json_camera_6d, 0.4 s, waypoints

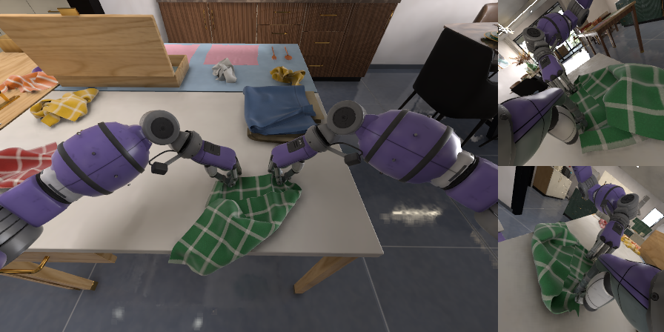R 90 37 533, -6 64 77, -100 -1 -7, 0, tips 14 42 123, 21 52 126, 2 49 125, -12 47 121. L -61 44 530, 9 64 77, -99 11 2, 0, tips 15 -51 119, 22 -55 124, 4 -53 123, -13 -53 122. Base. Head 0 50. Camera 1248, 0 -64 -77
{"right": {"position": [0.090, 0.037, 0.533], "rotation": [0.037, 0.770, -0.637, -0.998, -0.007, -0.066], "gripper": 0.000, "thumb": [0.014, 0.042, 0.123], "index": [0.021, 0.052, 0.126], "middle": [0.002, 0.049, 0.125], "ring": [-0.012, 0.047, 0.121]}, "left": {"position": [-0.061, 0.044, 0.530], "rotation": [0.070, 0.763, -0.642, -0.993, 0.111, 0.024], "gripper": 0.000, "thumb": [0.015, -0.051, 0.119], "index": [0.022, -0.055, 0.124], "middle": [0.004, -0.053, 0.123], "ring": [-0.013, -0.053, 0.122]}, "base": [0.000, 0.000, 0.000], "head": [-0.002, 0.872]}

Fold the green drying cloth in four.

{"right": {"position": [0.090, 0.038, 0.535], "rotation": [0.037, 0.768, -0.639, -0.998, -0.007, -0.065], "gripper": 0.000, "thumb": [0.020, 0.075, 0.105], "index": [0.018, 0.026, 0.113], "middle": [0.005, 0.039, 0.119], "ring": [-0.012, 0.047, 0.121]}, "left": {"position": [-0.061, 0.045, 0.531], "rotation": [0.069, 0.762, -0.643, -0.994, 0.108, 0.022], "gripper": 0.000, "thumb": [0.017, -0.057, 0.116], "index": [0.020, -0.044, 0.121], "middle": [0.004, -0.048, 0.123], "ring": [-0.013, -0.049, 0.122]}, "base": [0.000, 0.000, 0.000], "head": [0.000, 0.869]}
